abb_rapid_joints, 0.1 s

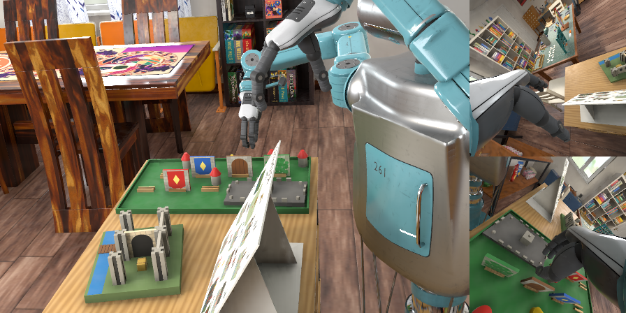R joints 89 133 -91 108 132 -70 -83, 193 -535 128, 2 0 -100, 68 74 2, 29, tips 15 25 124, 21 68 125, 4 69 125. L joints 132 24 -64 94 88 -115 69, 433 99 475, 0 0 -100, -100 0 0, 96, tips 15 12 123, 21 -106 124, 4 -106 125. Torso joints 280. Base. Camera 859 812 734, -38 -84 -40, -89 44 -8
T_ROB_R: MoveAbsJ [88.5,132.5,-91.4,108.2,131.9,-70.4,-82.7], vmax, fine, tool0;
T_ROB_R: g_MoveTo 29.2;
T_ROB_R: Set_thumb [15.2,24.6,124.2];
T_ROB_R: Set_index [20.8,68.5,125.1];
T_ROB_R: Set_middle [4.5,69.1,124.8];
T_ROB_L: MoveAbsJ [131.6,23.9,-63.6,94.1,88.1,-115.0,69.0], vmax, fine, tool0;
T_ROB_L: g_MoveTo 96.0;
T_ROB_L: Set_thumb [15.2,12.0,123.1];
T_ROB_L: Set_index [21.2,-105.7,124.2];
T_ROB_L: Set_middle [4.1,-106.2,125.3];
Set_torso [280.4];
Set_base [0.0,0.0,0.0];

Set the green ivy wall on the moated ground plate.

T_ROB_R: MoveAbsJ [89.0,138.3,-93.8,110.7,131.0,-75.9,-91.4], vmax, fine, tool0;
T_ROB_R: g_MoveTo 29.8;
T_ROB_R: Set_thumb [15.3,24.0,124.0];
T_ROB_R: Set_index [20.8,68.4,125.1];
T_ROB_R: Set_middle [4.5,69.8,124.8];
T_ROB_L: MoveAbsJ [131.6,23.8,-63.7,94.1,88.1,-115.0,69.0], vmax, fine, tool0;
Set_base [-0.1,-0.2,0.0];
